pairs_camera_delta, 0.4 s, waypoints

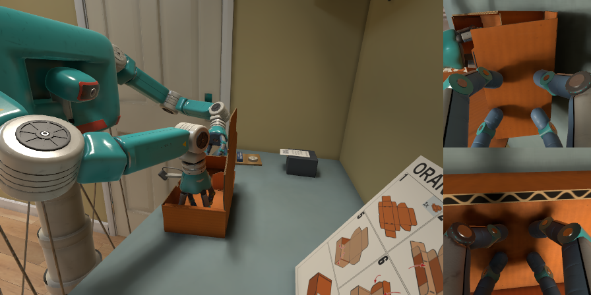R -63 172 627, 5 92 40, 80 -27 53, 32, tips 0 -21 122, 24 0 123, 0 24 123, -23 0 123. L -28 36 789, -10 82 -57, -60 41 69, 48, tips 0 30 123, 28 0 123, 0 -31 123, -30 0 123. Base. Camera 373, 2 -95 -30

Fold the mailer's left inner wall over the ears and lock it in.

R: position x=+0 y=+8 z=+2 rotation rx=+0.3 ry=+0.1 rz=-0.1 grip=+4 thumb thumb_x=+0 thumb_y=-5 thumb_z=+3 index index_x=+0 index_y=+0 index_z=+0 middle middle_x=+0 middle_y=+0 middle_z=-1 ring ring_x=-1 ring_y=+0 ring_z=+0 | L: position x=-4 y=+8 z=-11 rotation rx=+1.9 ry=-0.8 rz=-0.4 grip=-1 thumb thumb_x=+0 thumb_y=+0 thumb_z=+0 index index_x=+4 index_y=+0 index_z=+1 middle middle_x=+0 middle_y=+1 middle_z=+0 ring ring_x=+0 ring_y=+0 ring_z=+0 | base forward=+0 left=+0 turn_left=+0.0
